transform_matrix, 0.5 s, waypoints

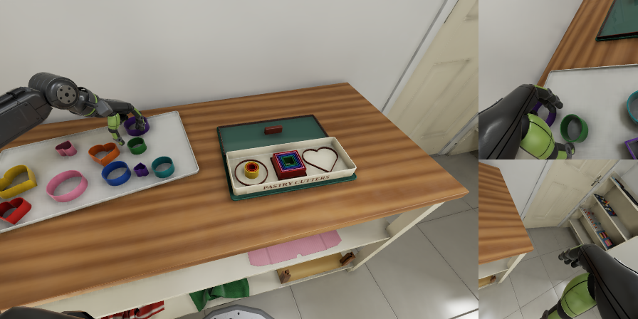R 329 -483 271, 1 0 -100, 87 -49 1, 96, tips 15 -12 123, 21 106 124, 4 106 125, -13 107 122, -28 104 102. L 535 422 71, 0 0 -100, -97 25 0, 59, tips 15 -9 124, 24 -83 126, 7 -84 125, -10 -41 65, -22 -39 60. Base. Head 10 48. Camera 98 13 515, 66 11 -75, 17 -98 0
right matrix: 0.486 0.874 0.009 0.329 0.874 -0.486 -0.001 -0.483 0.004 0.008 -1.000 0.271; gripper: 0.096; thumb: 0.015 -0.012 0.123; index: 0.021 0.106 0.124; middle: 0.004 0.106 0.125; ring: -0.013 0.107 0.122; little: -0.028 0.104 0.102
left matrix: -0.253 -0.967 -0.005 0.535 -0.967 0.253 0.001 0.422 0.000 0.005 -1.000 0.071; gripper: 0.059; thumb: 0.015 -0.009 0.124; index: 0.024 -0.083 0.126; middle: 0.007 -0.084 0.125; ring: -0.010 -0.041 0.065; little: -0.022 -0.039 0.060
base: 0.000 0.000 0.000
head: 0.174 0.842

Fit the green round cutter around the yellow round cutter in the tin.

right matrix: 0.486 0.874 0.009 0.329 0.874 -0.486 0.000 -0.482 0.004 0.008 -1.000 0.271
left matrix: -0.253 -0.968 -0.004 0.536 -0.968 0.253 0.001 0.422 0.000 0.004 -1.000 0.033; gripper: 0.060; index: 0.024 -0.084 0.126; middle: 0.006 -0.084 0.125; little: -0.021 -0.039 0.059
